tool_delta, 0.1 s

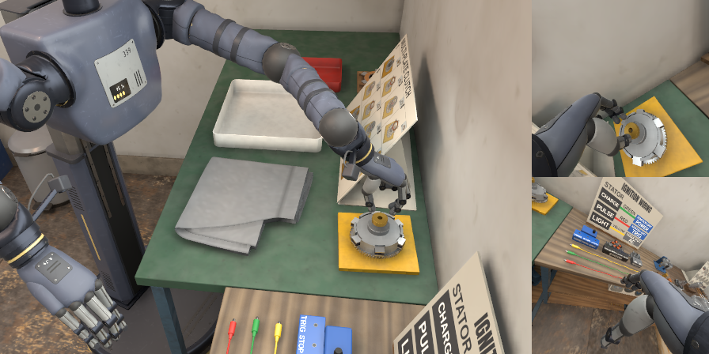R -299 654 442, 0 100 0, 87 0 -49, 96, tips 15 -12 123, 21 106 124, 4 106 125, -13 107 122, -28 104 102. L 222 737 746, 0 100 0, -100 0 6, 27, tips 15 -26 124, 24 -68 126, 6 -68 125, -10 -40 66, -21 -39 60. Camera 1705, -2 65 76, 100 4 0

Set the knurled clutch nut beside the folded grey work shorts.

R501500499500500500500 L499499500500500543520t500511500i500491500m500490500r500500500l500500500
